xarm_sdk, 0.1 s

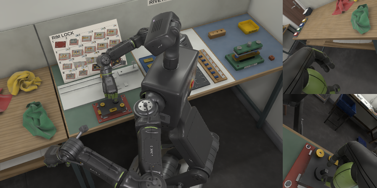R 347 -42 894, -3 2 -100, -64 77 3, 10, tips 15 29 125, 15 65 125, 6 43 69, -10 42 63, -22 40 56. L 300 484 1101, 0 -1 -100, -100 0 0, 36, tips 15 -21 125, 24 -72 126, 6 -72 126, -10 -40 66, -22 -39 60. Base. Camera -233 861 2169, 27 -59 -76, -92 -39 -2
right.set_servo_cartesian([346.7, -42.3, 893.8, 178.1, -0.6, -140.4])
right.set_gripper_position(87)
right.move_thumb(15.2, 29.1, 124.7)
right.move_index(15.5, 65.1, 125.3)
right.move_middle(6.3, 42.8, 69.4)
right.move_ring(-10.1, 41.8, 63.1)
right.move_little(-21.9, 40.4, 56.3)
left.set_servo_cartesian([300.0, 484.5, 1100.7, -179.8, -0.4, -90.1])
left.set_gripper_position(322)
left.move_thumb(15.5, -20.7, 124.8)
left.move_index(24.2, -72.0, 125.5)
left.move_middle(6.1, -72.3, 125.5)
left.move_ring(-9.8, -40.2, 65.9)
left.move_little(-21.5, -39.3, 59.6)
base.move(0.0, 0.0, 0.0)

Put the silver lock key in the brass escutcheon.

right.set_servo_cartesian([346.7, -41.8, 899.0, 178.1, -0.6, -140.5])
right.set_gripper_position(84)
right.move_thumb(15.2, 28.7, 123.9)
right.move_index(15.0, 65.5, 125.0)
right.move_middle(6.3, 42.8, 71.4)
right.move_ring(-10.2, 41.3, 64.5)
right.move_little(-21.9, 40.4, 58.3)
left.set_servo_cartesian([300.1, 484.6, 1100.7, -179.8, -0.4, -90.1])
left.set_gripper_position(323)
left.move_index(24.2, -72.1, 125.6)
left.move_middle(6.1, -72.1, 125.5)
left.move_ring(-9.8, -40.3, 65.4)
left.move_little(-21.4, -39.3, 59.3)
